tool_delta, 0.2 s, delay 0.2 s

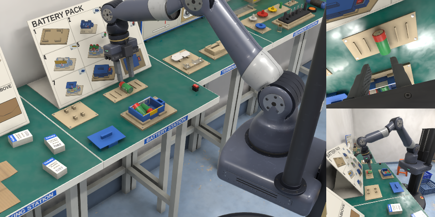R -69 1005 1561, 19 96 -21, 75 0 66, 37. Camera 1081, 3 59 81, 100 -6 0

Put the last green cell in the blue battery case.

R532512505499497501500
